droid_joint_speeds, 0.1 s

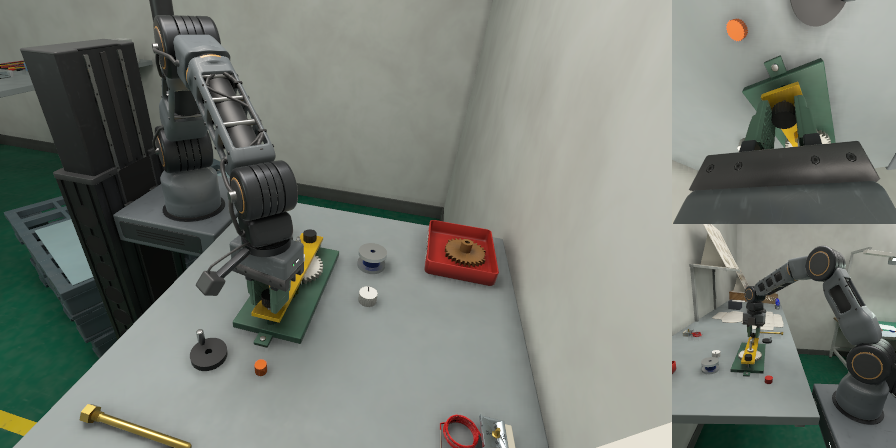R joints 43 32 87 0 61 -122, 429 -348 69, 0 0 -100, -98 19 0, 27. Torso joints 479. Base. Camera 621 -750 482, -19 83 -53, 97 25 5

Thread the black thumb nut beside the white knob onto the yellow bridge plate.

[0.00, 0.05, 0.02, 0.00, -0.07, 0.00, 1.00, 0.000, 0.000, 0.000, 0.00]
